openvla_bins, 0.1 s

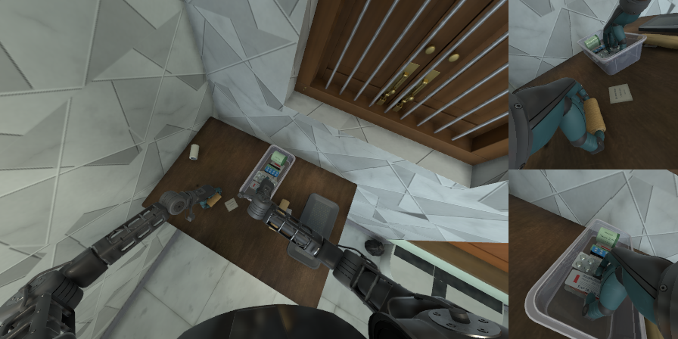R 30 97 847, -18 25 95, 55 -77 31, 25, tips 16 19 107, 16 75 108, 6 43 74, -10 40 66. L -196 149 827, 15 48 86, -64 72 -29, 41, tips 16 -10 115, 15 -87 116, 6 -44 68, -10 -41 60. Base. Head -6 69. Camera 1605, 0 -36 -93

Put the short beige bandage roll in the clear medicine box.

128 127 125 128 128 128 68 128 128 128 128 128 128 128 128 128 128 128 128 128 128 128 128 128 128 69 128 128 128 128 128 128 128 128 128 128 128 128 128 128 128 128 128
